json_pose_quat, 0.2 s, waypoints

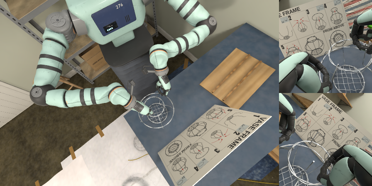R 479 -50 983, -2 18 -98, 91 42 6, 0, tips 17 35 90, 16 42 91, 6 38 52. L 420 41 977, 3 -46 -89, -92 -36 16, 0, tips 14 -35 90, 16 -43 91, 5 -38 51. Base. Camera 663 -32 1652, -40 -3 -92, 40 89 -20
{"right": {"position": [0.479, -0.050, 0.983], "rotation": [0.056, -0.534, -0.840, -0.073], "gripper": 0.000, "thumb": [0.017, 0.035, 0.090], "index": [0.016, 0.042, 0.091], "middle": [0.006, 0.038, 0.052]}, "left": {"position": [0.420, 0.041, 0.977], "rotation": [0.193, 0.813, -0.531, 0.142], "gripper": 0.000, "thumb": [0.014, -0.035, 0.090], "index": [0.016, -0.043, 0.091], "middle": [0.005, -0.038, 0.051]}, "base": [0.000, 0.000, 0.000]}

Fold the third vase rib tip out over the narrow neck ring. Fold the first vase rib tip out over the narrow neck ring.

{"right": {"thumb": [0.016, 0.037, 0.087], "index": [0.017, 0.040, 0.089], "middle": [0.006, 0.038, 0.051]}, "left": {"position": [0.420, 0.041, 0.976], "thumb": [0.015, -0.035, 0.089], "index": [0.017, -0.044, 0.090], "middle": [0.005, -0.038, 0.053]}}
